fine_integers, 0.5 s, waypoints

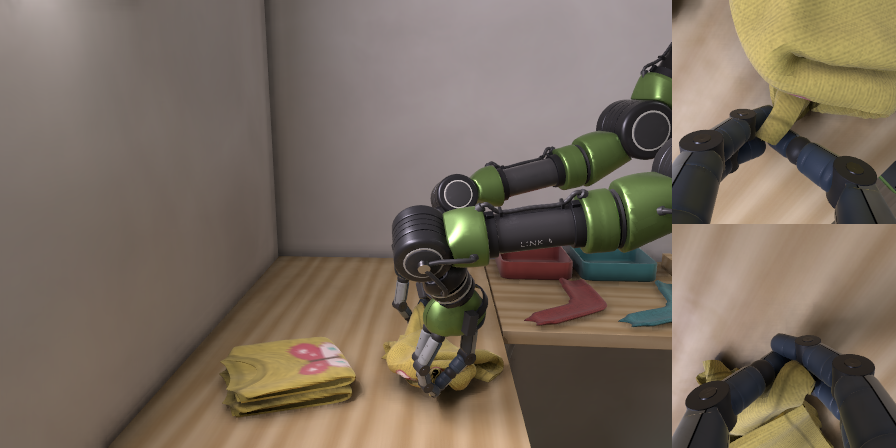R 634 28 44, 6 -5 -100, -69 -72 0, 0, tips 0 -2 145, 12 -1 146, -12 7 147. L 553 248 45, 15 -10 -98, -76 -65 -5, 0, tips 0 -4 142, 12 -14 151, -12 -20 144. Base. Camera 444 1049 467, 31 -93 -23, -95 -31 -3
63442,2787,4394,28900,-11614,1125,0,0,-185,14499,1151,-62,14585,-1152,655,14691,55256,24791,4473,28120,-12985,2817,0,0,-420,14217,1151,-1353,15087,-1152,-2044,14404,0,0,0

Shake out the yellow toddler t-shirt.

63583,1854,6263,28939,-11334,1217,28,0,2657,12532,1152,-2177,13250,-1151,-1873,13365,54922,25664,6250,28343,-12723,3535,56,0,-1166,13776,1152,1155,14052,-1152,-2456,14465,-2,-2,-1
